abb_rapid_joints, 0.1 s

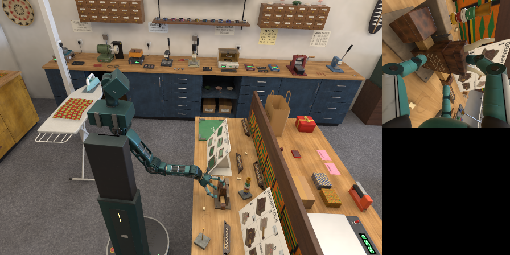R joints 94 26 72 23 -72 32, 69 -612 120, -15 -83 -54, -71 -29 64, 91, tips 0 -54 152, 46 27 153, -47 27 152. Torso joints 796. Base. Camera -1012 -516 1411, 80 7 -59, 11 -99 3
MoveAbsJ [93.6,25.6,72.1,23.2,-71.8,32.1], vmax, fine, tool0;
g_MoveTo 90.7;
Set_thumb [0.0,-53.7,152.4];
Set_index [45.9,26.5,153.2];
Set_middle [-46.9,27.1,152.3];
Set_torso [795.8];
Set_base [0.0,0.0,0.0];

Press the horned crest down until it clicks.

MoveAbsJ [93.5,26.2,70.6,22.7,-72.7,32.8], vmax, fine, tool0;
g_MoveTo 76.1;
Set_thumb [0.0,-56.7,152.4];
Set_index [24.9,14.5,149.1];
Set_middle [-48.9,28.1,152.3];
Set_base [-0.1,0.0,0.0];
